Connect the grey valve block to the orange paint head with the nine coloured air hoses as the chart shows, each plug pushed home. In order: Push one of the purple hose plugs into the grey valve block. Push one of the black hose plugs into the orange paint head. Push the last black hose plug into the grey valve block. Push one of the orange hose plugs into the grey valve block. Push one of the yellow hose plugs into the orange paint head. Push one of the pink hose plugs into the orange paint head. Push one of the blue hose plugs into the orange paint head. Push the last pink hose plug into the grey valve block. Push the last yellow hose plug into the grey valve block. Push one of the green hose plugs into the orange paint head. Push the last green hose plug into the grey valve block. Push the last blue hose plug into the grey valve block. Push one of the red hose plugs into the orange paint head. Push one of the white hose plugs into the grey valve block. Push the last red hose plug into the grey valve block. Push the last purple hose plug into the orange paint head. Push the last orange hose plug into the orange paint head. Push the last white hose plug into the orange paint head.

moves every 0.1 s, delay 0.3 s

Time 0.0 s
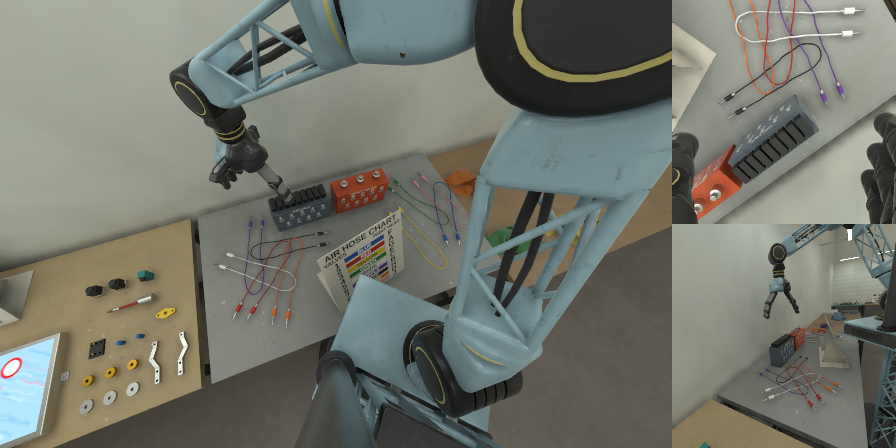C563 R446631347499600500409499541152t500408676i530590678m500590678r470590678e537515292

hold
Ri500503499r500503499
Ri500513494r500513494
Ri500520490r500520490
Ri500528483r500528483
Ri500522485r500522485
Ri500512491r500512491
Ri500506495r500506495
Ri500503497r500503497
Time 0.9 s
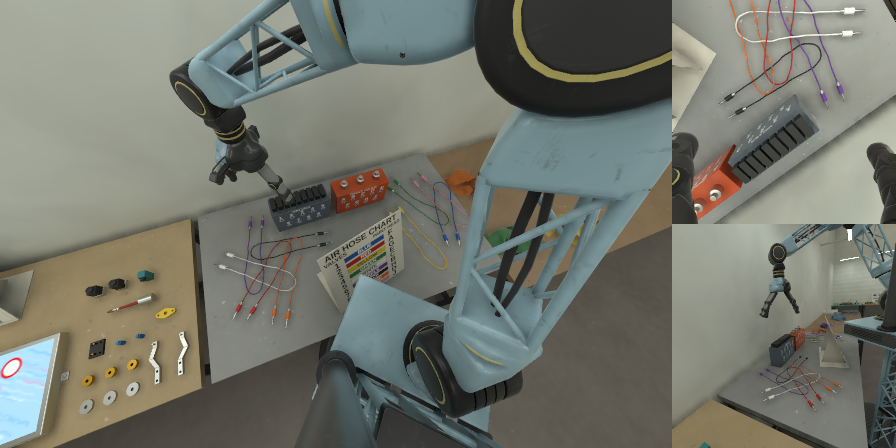C563 R446631347499600500409499541152t500407676i530619662m500590678r470619662e537515292

hold
R497504500t500504500m500497500
R492510501500499500500t500507500m500493500
R488515503500498500500t500510500m500490500
R487515504500498500500t500510500m500490500
R487515503500498501500t500510499m500490499
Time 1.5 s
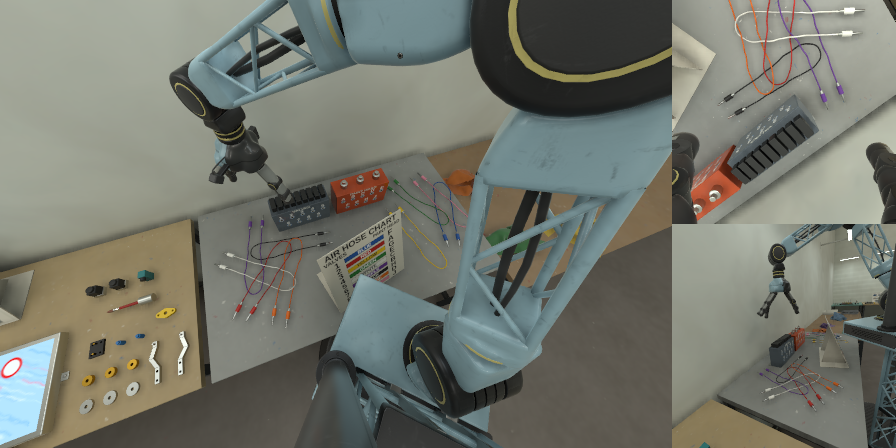C563 R444632347499600500408499540152t500411676i530621660m500586679r470621660e536516294

R487515501501498501500t500508499m500490499
R487516502501498501500t500507500m500489500
R487515502500498500500t500506500m500489500
R487515503500498500500t500507500m500489500
R488516503500498501500t500507500m500489500
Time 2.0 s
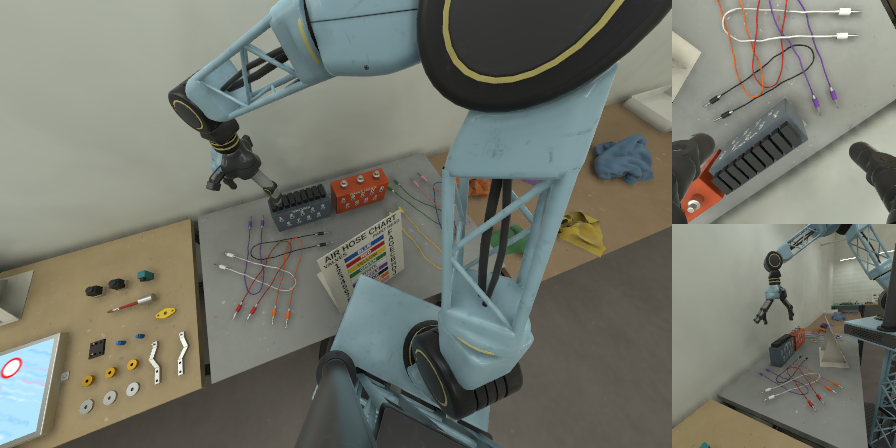C563 R438641349499600500407499537122t500425676i530621660m500570678r470621660e531520301

R488516502501498501500t500508500m500489500
R488516502501498501500t500508499m500489500
R487516502500498500500t500509499m500488497
R488516503500498500500t500509500m500488492
R488516503501498501500t500509500m500488487
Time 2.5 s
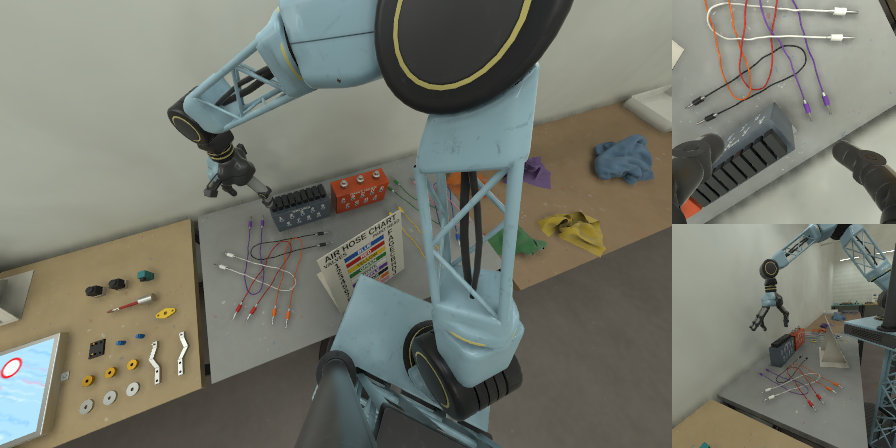C563 R431649350499600500406499534095t500435676i530621660m500553678r470621660e525526307

R488516502501498501500t500510500m500490485
R488516502500498501500t500509500m500491490
R489516503500498500500t500510496m500491495
R490517504500498500500t500510491m500490499
R490517503501497501500t500511486m500494500
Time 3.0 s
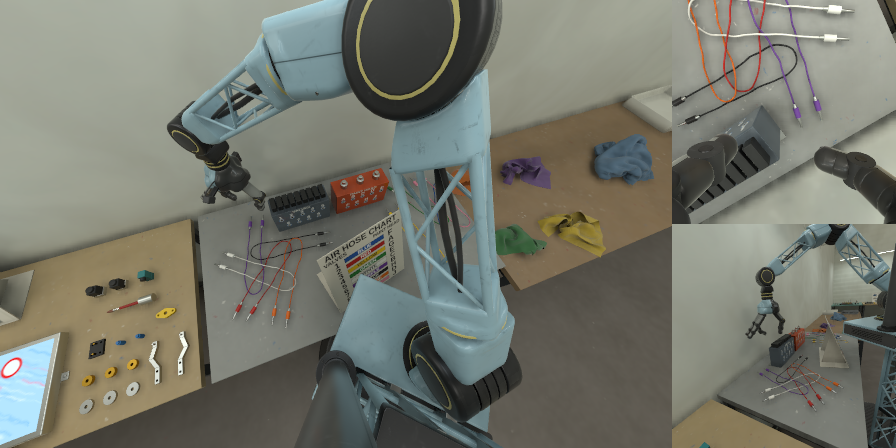C563 R424657352498600500405498530063t500447676i530621660m500534661r470621660e519532312

R489517503501497501500t500511486m500495500
R489517503500497501500t500510490m500496500
R490517503t500508495m500496500
R491518504500498500500t500507499
R492517504501497501500t500506500
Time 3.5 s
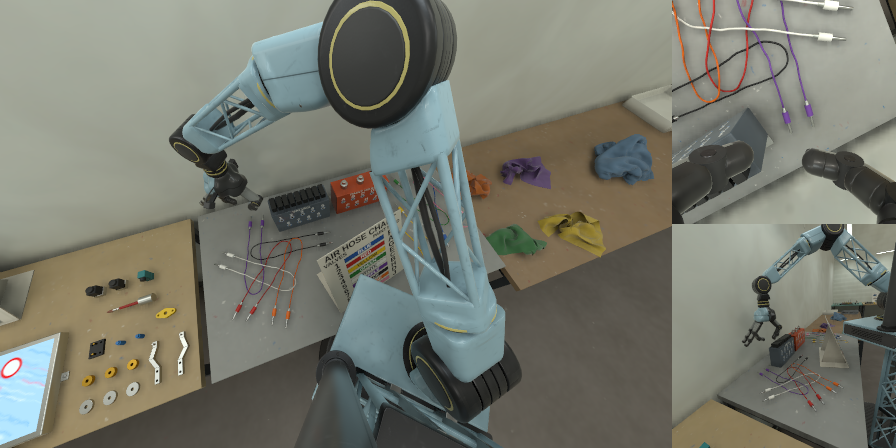C563 R419666354498600500403498526036t500465659i530621660m500524660r470621660e513538317

R492517504501496501500t500506501
R493518505500496501500t500501500m500499499
R492518505500496500500t500503499i500502498m500495498r500502498
R492519505500497500500t500501500i500504497m500500499r500504497
R493518504501497501500t500501500m500499500
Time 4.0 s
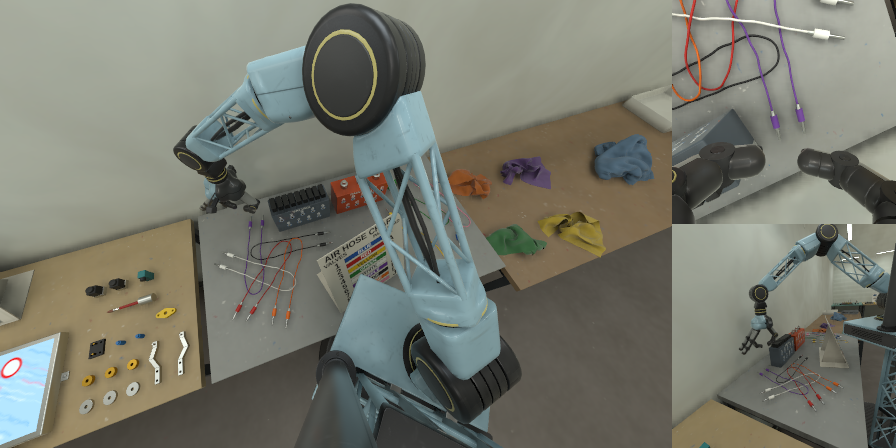C563 R414675356497600500402497520025t500473658i530621660m500521660r470621660e508545321

R495518505501496501500t500502500m500503501
R494518505500496501500m500502501
R493519505500496500500t500502500
R494519505500496500500
R495518505501496501500
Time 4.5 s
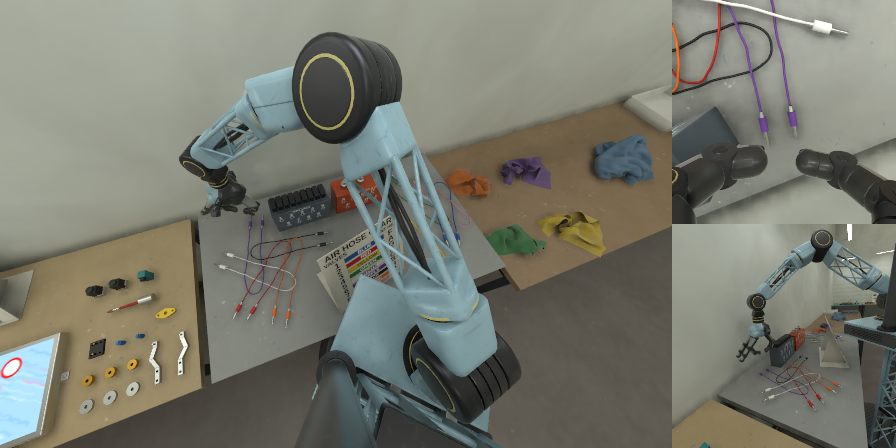C563 R411685358497600500401497514023t500475658i530624657m500521660r470624657e504552325

R496518505501496501500
R496519504500497500500
R496520504500498500500
R498515503500498501500
hold
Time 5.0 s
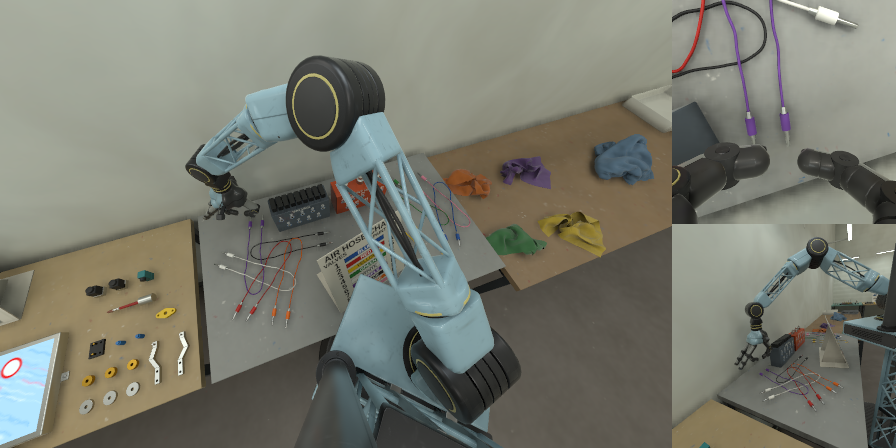C563 R408695361497600500400497507022t500476658i530625657m500522660r470625657e500560329

hold
R501500499
hold
R501511496500501500500
R501527490501502500500
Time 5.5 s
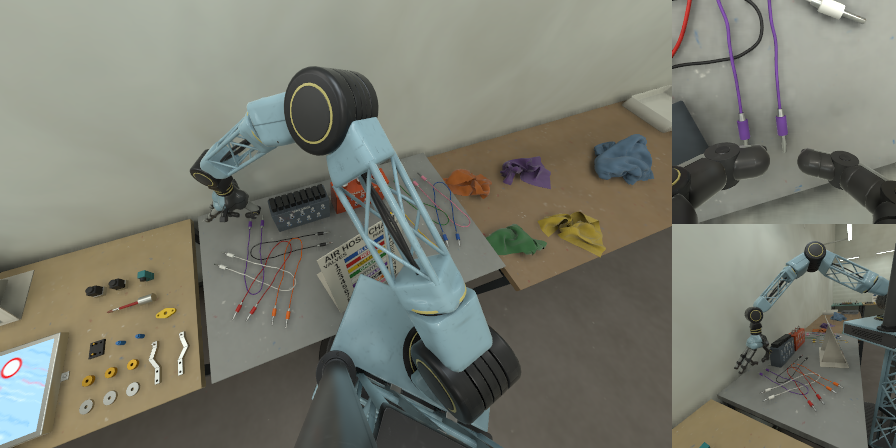C563 R407699362496600500400496505022t500476658i530625657m500522660r470625657e499562330

R500540487e487518503
R500542489500501500500
R501534494500501500500
R501524497
R500513498
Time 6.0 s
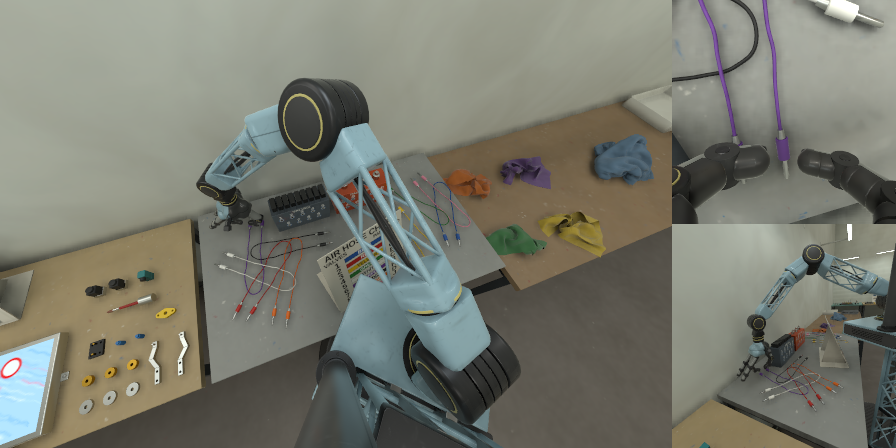C563 R408713358497600500400497508022t500476658i530625657m500522660r470625657e495568332

hold
hold
hold
hold
hold
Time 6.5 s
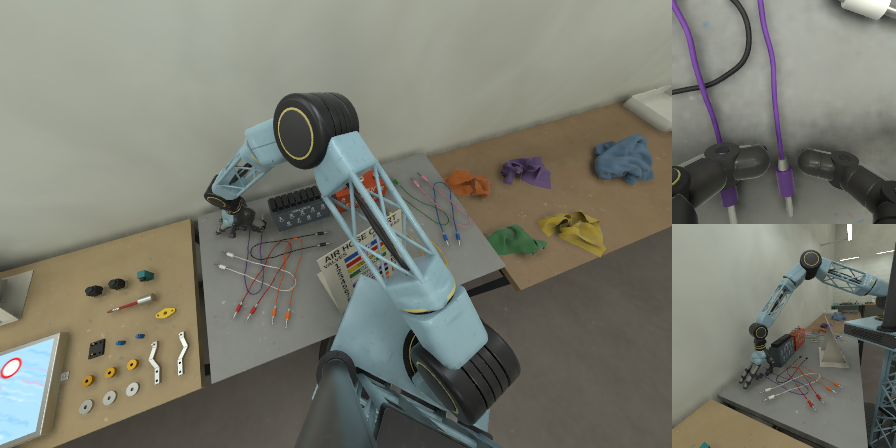C563 R408719357497600501400497508022t500476658i530625657m500522660r470625657e492572332

R500502500
R500503500
hold
hold
hold
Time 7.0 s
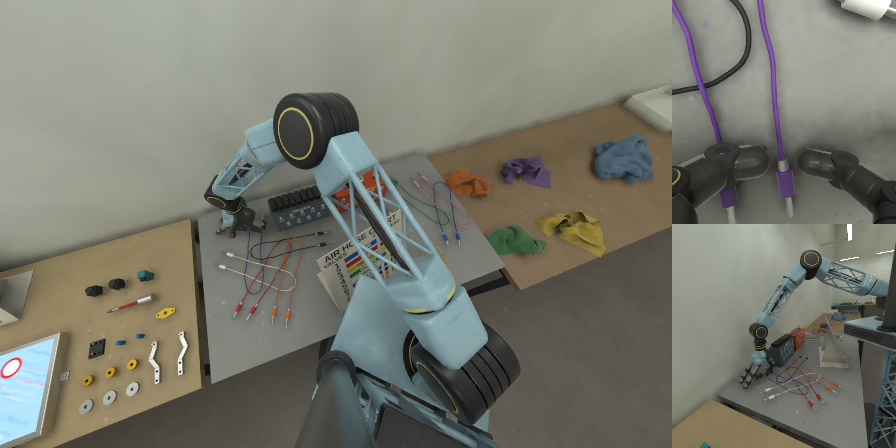C563 R407720357497600501400497508022t500476657i530625657m500522660r470625657e492572332

hold
Rt500500501
hold
hold
hold
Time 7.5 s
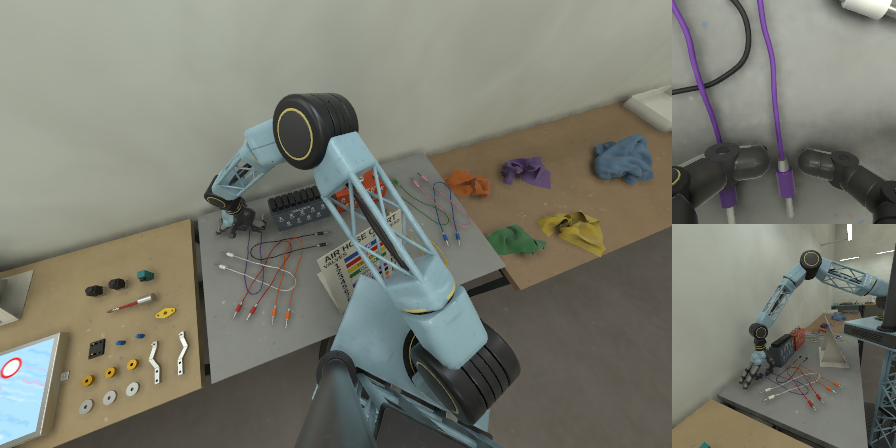C563 R408720357497600501400497508022t500476657i530625657m500522660r470625657e492572332

R501500500t500501501m500499500
R501498500t500504500m500495500
Rt500505500
Rm500495500
Rt500504500m500495500
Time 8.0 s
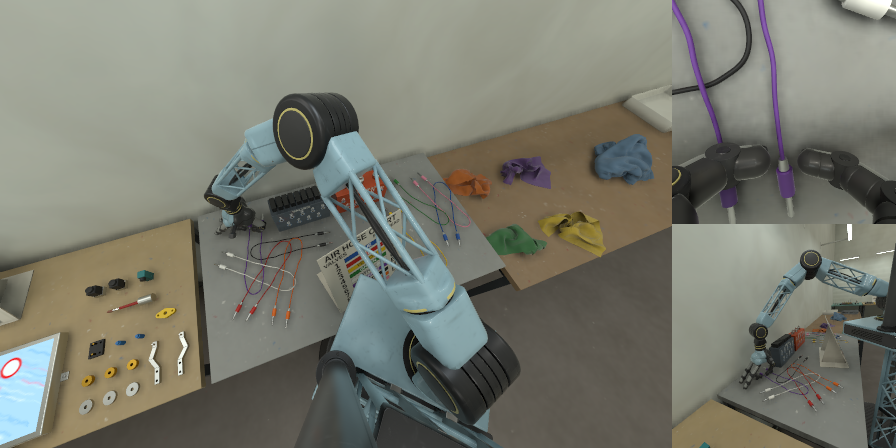C563 R408720357497600501400497508020t500477658i530625657m500520660r470625657e492572332

Rt500503500m500495500
Rt500503500m500495500
Rt500504500m500495500
Rt500504500m500495500
R500499500t500504500m500495500
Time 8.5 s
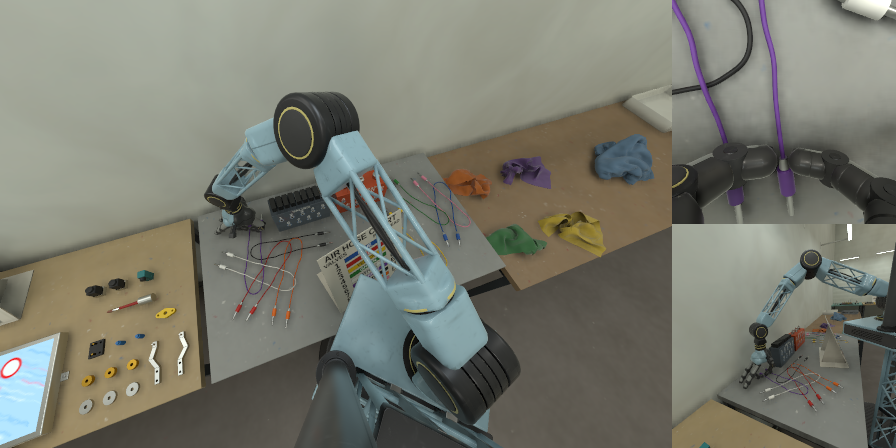C563 R408719357497600501400497508007t500483658i530625657m500513660r470625657e493572332

R500496500t500501499m500497499
R501491499t500503498i500496503m500494497r500496503
R504481494t500504497i500493506m500494496r500493506
R510471486500498501500i500493506m500494496r500493506
R520463474499496502500t500504498i500492506m500493496r500492506
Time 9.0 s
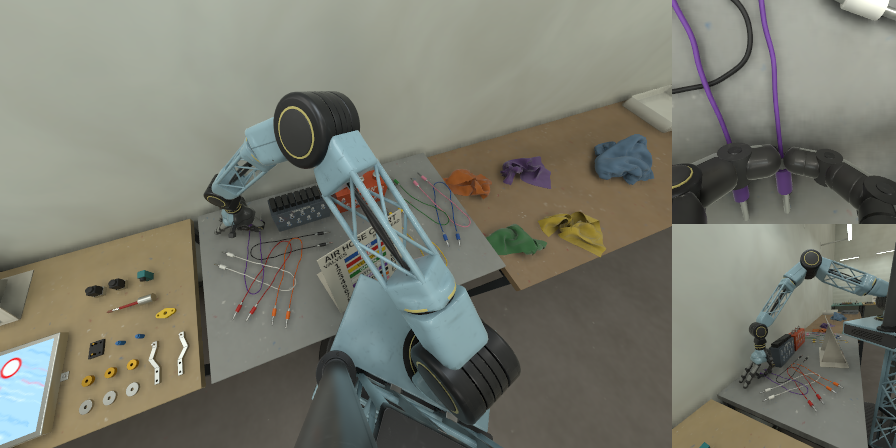C563 R408718357497600501400497508000t500485658i530624658m500509661r470624658e493571332

R530460465498495502500t500505498i500492506r500492506
R537461459497493502500i500492506m500492496r500492506
R540464457497492503500t500505497i500492505m500491495r500492505
R545468457497491503500t500506497i500492505m500490495r500492505
R549471460496490503500i500493504m500490494r500493504
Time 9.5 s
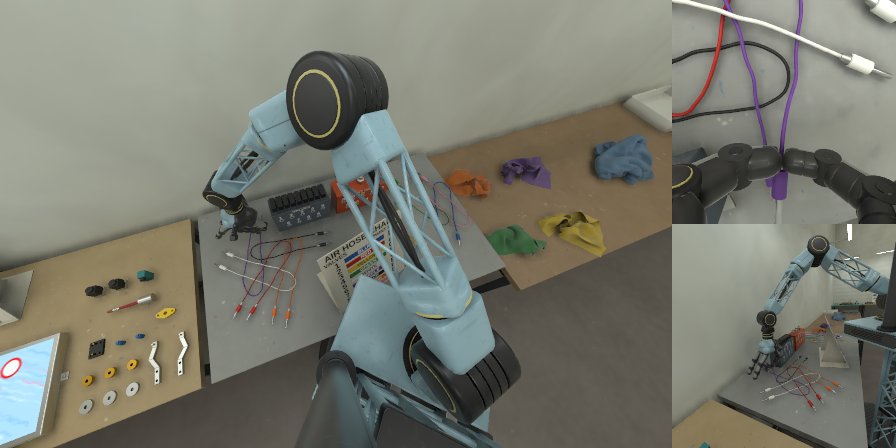C563 R419700343493600499400493501000t500486658i530612667m500509660r470612667e505551325

R555481467495488503500i500492504r500492504e543467485
R560494478495486503500e536473485
R559514492495484502500i500494503r500494503e529491502
R553532505495484502500i500495502r500495502e527513526
R537546517495488501500
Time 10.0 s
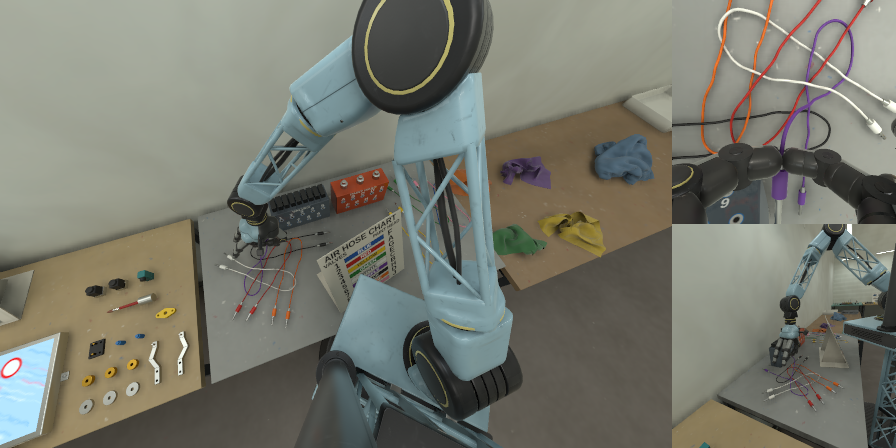C563 R444689325487599493403486482000t500486658i530600674m500508660r470600674e526532316

R520549522497492501500
R506541519
R500529516500498500500
R499514508
hold
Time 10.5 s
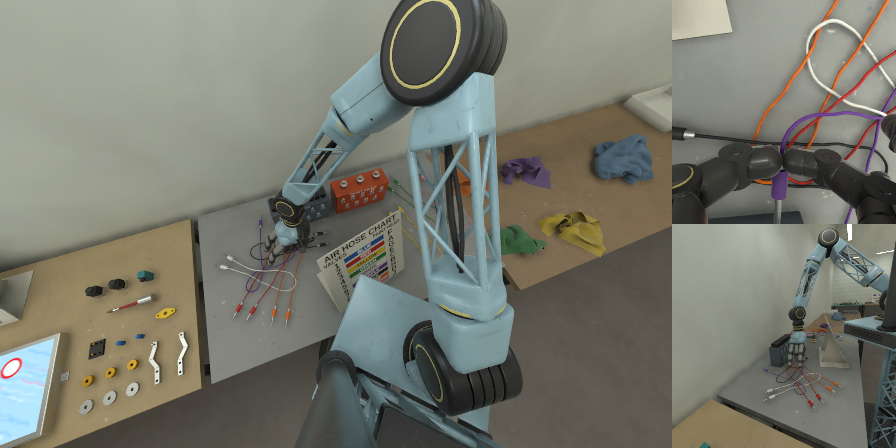C563 R460709332487598485408482465000t500486658i530595676m500508660r470595676e533544331

R500500500
hold
hold
hold
hold
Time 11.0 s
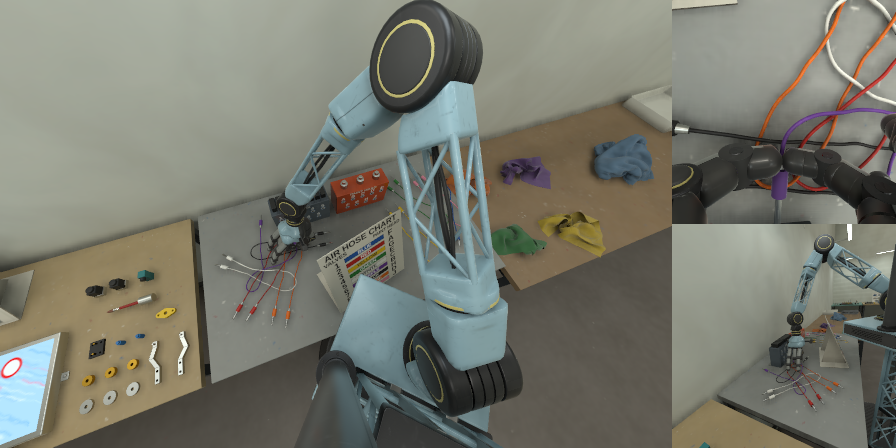C563 R460713334487598485408482464000t500486658i530595676m500508660r470595676e531547334

hold
hold
hold
hold
hold
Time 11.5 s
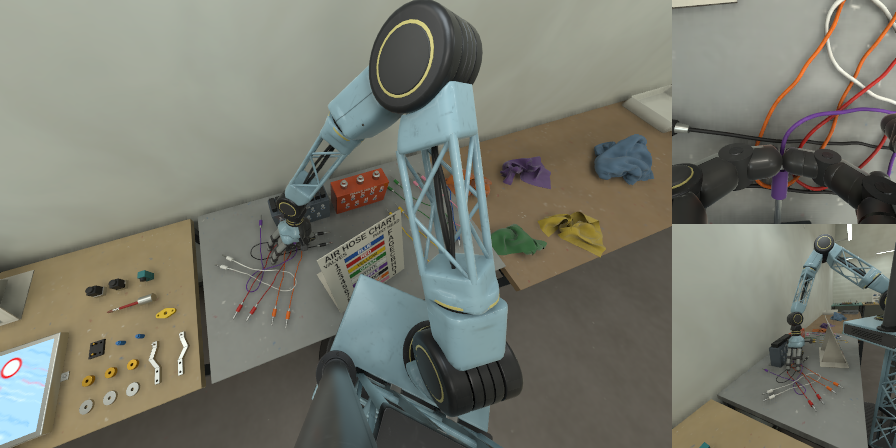C563 R460713334487598485408482464000t500486658i530595676m500508660r470595676e531547334

hold
hold
hold
hold
R499500506500499502500
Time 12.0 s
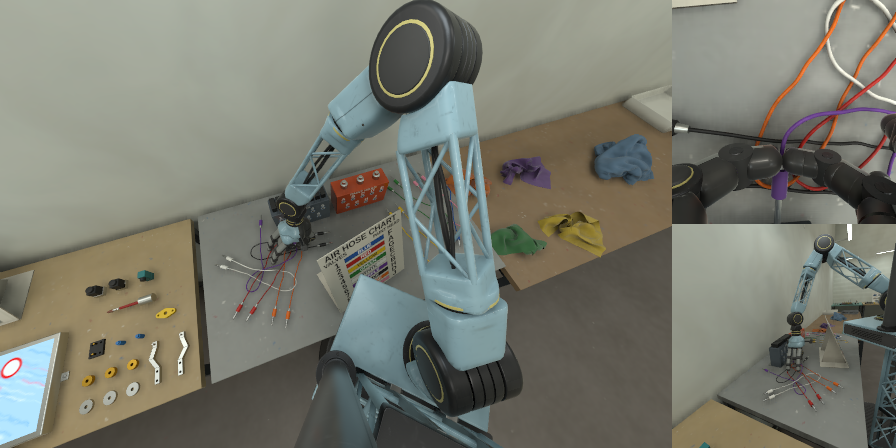C563 R460713334487598485408482464000t500486658i530595676m500508660r470595676e531547334

R497501512500499503500
R496503516500498504500
R495503515500498504500
R496501512
R498500509
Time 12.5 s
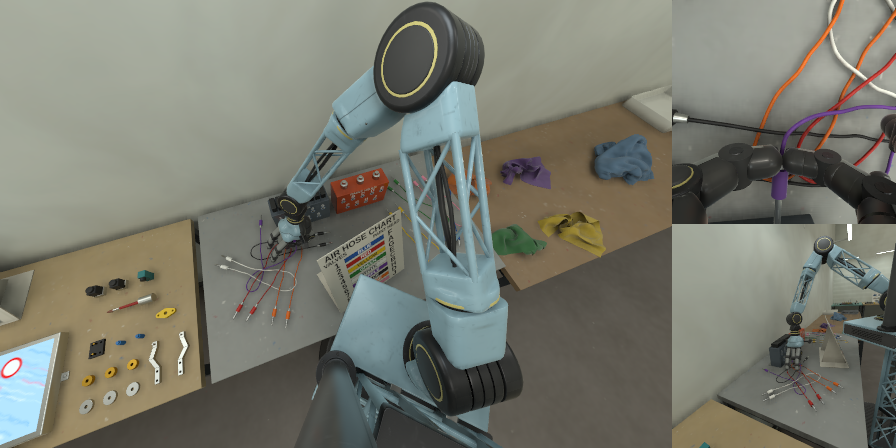C563 R458713338484597485410479463000t500486658i530595676m500508660r470595676e534550337

R498498507502499501500
R498497506503498502500
R498495505505497503500
R499494504507496504500
R499494504509494505500
